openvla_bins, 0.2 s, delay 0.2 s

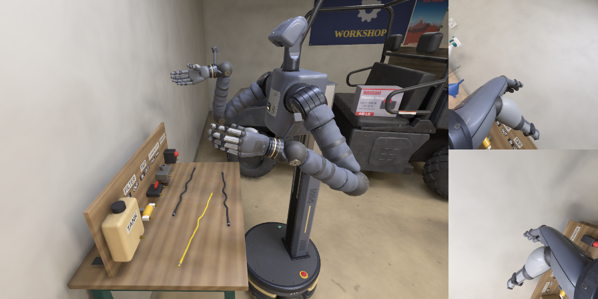R -197 -359 983, -62 19 -76, -75 12 65, 96, tips 15 -12 123, 21 106 124, 4 106 125, -13 107 122, -28 104 102. L 1 -65 644, -79 -40 46, 55 -13 83, 96, tips 15 12 123, 21 -106 124, 4 -106 125, -13 -107 122, -28 -104 102. Base. Camera 655, -2 -90 -44

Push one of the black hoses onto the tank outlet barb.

128 128 128 128 128 128 255 128 128 128 128 128 128 128 128 128 128 128 128 128 128 128 128 128 128 128 128 128 247 128 128 128 126 128 128 128 152 123 128 148 128 129 136 132 128 128 128
